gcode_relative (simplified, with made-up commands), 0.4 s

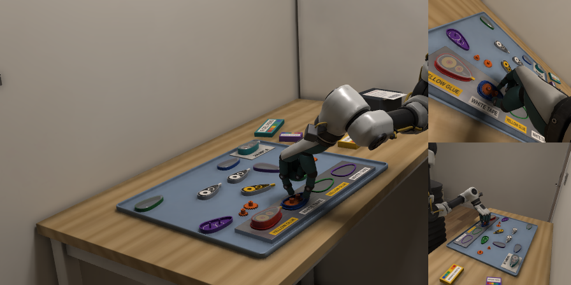R 277 -388 39, 0 0 -100, 20 -98 0, 12, tips 15 28 124, 15 66 126, 6 45 71, -10 41 64, -21 38 58. Base. Camera 1127 418 546, -58 -75 -31, -77 63 -8

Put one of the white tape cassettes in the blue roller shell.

G91 G1 X7.7 Y-16.0 Z22.6 A0.0 B0.0 C0.0 S25.7
M100 (thumb) -0.3 -9.4 -0.1
M100 (index) 0.1 9.0 -0.1
M100 (middle) -0.1 -1.2 1.0
M100 (ring) 0.0 -1.0 0.6
